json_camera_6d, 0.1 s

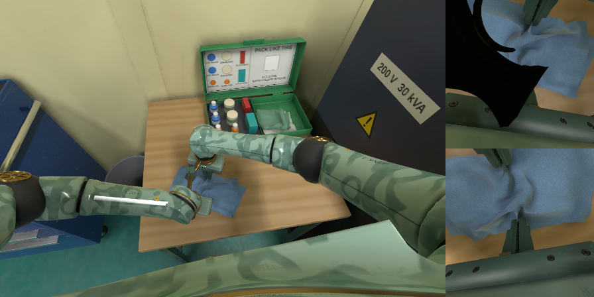R -52 97 730, 0 58 81, -96 -22 15, 2. L -78 175 676, 10 21 97, 96 22 -14, 2. Base. Head -11 56. Camera 687, 0 -56 -83
{"right": {"position": [-0.052, 0.097, 0.730], "rotation": [-0.269, 0.784, -0.560, -0.963, -0.221, 0.154], "gripper": 0.002}, "left": {"position": [-0.078, 0.175, 0.676], "rotation": [0.246, -0.952, 0.182, 0.964, 0.222, -0.143], "gripper": 0.002}, "base": [0.000, 0.000, 0.000], "head": [-0.199, 0.980]}

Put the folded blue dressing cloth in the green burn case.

{"right": {"position": [-0.053, 0.102, 0.732], "rotation": [-0.270, 0.783, -0.560, -0.963, -0.222, 0.154], "gripper": 0.003}, "left": {"position": [-0.078, 0.176, 0.678], "rotation": [0.245, -0.952, 0.182, 0.965, 0.221, -0.142], "gripper": 0.004}, "base": [0.000, 0.000, 0.001], "head": [-0.198, 0.980]}
